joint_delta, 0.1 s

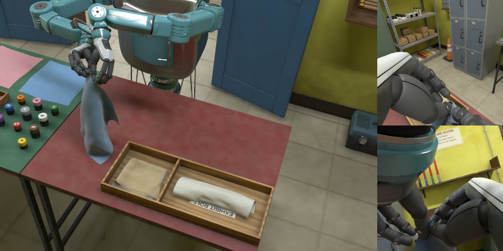R joints 98 36 -84 115 -3 -62 142, 639 -28 1114, 64 71 -29, 75 -47 48, 0, tips 16 43 122, 21 55 125, 4 55 124. L joints 121 -3 -88 68 52 -107 138, 654 11 1108, 57 -14 -81, -37 -92 -10, 9, tips 15 -35 125, 21 -59 126, 4 -59 125. Torso joints 211. Base. Camera 1621 640 2025, -68 -20 -70, -34 94 6

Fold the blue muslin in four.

Rt501510496i500492497m500498499 L500500500500500500499502t500502500i500500500m500500500 B500500500
